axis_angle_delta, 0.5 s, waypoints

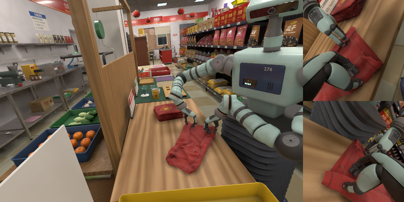R 318 -231 841, 3 -6 -100, -46 88 -6, 24, tips 13 21 104, 18 57 105, 4 58 105. L 264 -106 837, -10 12 -99, -63 76 16, 12, tips 13 -27 104, 17 -51 105, 3 -52 105. Base. Camera 840 373 1333, -39 -84 -37, -89 45 -10

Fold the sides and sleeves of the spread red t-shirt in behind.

right position: 0.1 -0.1 -0.5; rotation: 0.85 0.53 0.00 1.5; gripper: 2.2; thumb: 0.0 0.2 0.0; index: 0.0 -0.2 0.0; middle: 0.0 -0.2 0.0
left position: 0.0 0.0 -0.2; rotation: 0.67 0.68 0.31 0.1; gripper: 1.4; thumb: 0.0 0.0 0.0; index: 0.1 -0.1 0.1; middle: 0.0 -0.2 0.1
base: 0.0 0.0 0.0
